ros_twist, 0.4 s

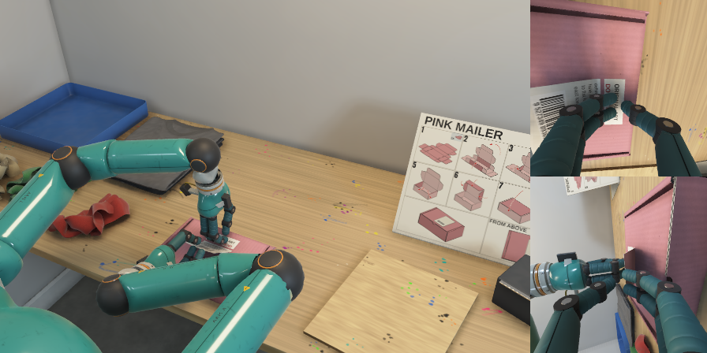R 488 62 130, 96 12 -26, -26 -2 -97, 9, tips 0 -12 144, 12 13 146, -12 14 147. L 588 79 91, 14 1 -99, 98 14 14, 5, tips 0 12 145, 12 -10 146, -12 -10 147. Base. Camera -125 -661 954, 63 53 -57, 62 -78 -4

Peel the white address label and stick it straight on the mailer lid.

right_twist: {linear: {x: -0.013, y: -0.001, z: 0.004}, angular: {x: 0.00, y: 0.00, z: 0.00}}
right_gripper: {position: 0.002}
right_thumb: {thumb_x: 0.000, thumb_y: -0.003, thumb_z: 0.002}
right_index: {index_x: 0.000, index_y: 0.003, index_z: 0.001}
right_middle: {middle_x: 0.000, middle_y: 0.004, middle_z: 0.003}
left_twist: {linear: {x: 0.000, y: 0.000, z: 0.000}, angular: {x: 0.00, y: 0.00, z: 0.00}}
left_gripper: {position: 0.015}
left_thumb: {thumb_x: 0.000, thumb_y: 0.000, thumb_z: 0.000}
left_index: {index_x: 0.000, index_y: 0.000, index_z: 0.000}
left_middle: {middle_x: 0.000, middle_y: -0.003, middle_z: -0.001}
cmd_vel: {linear: {x: 0.000, y: 0.000}, angular: {z: 0.000}}
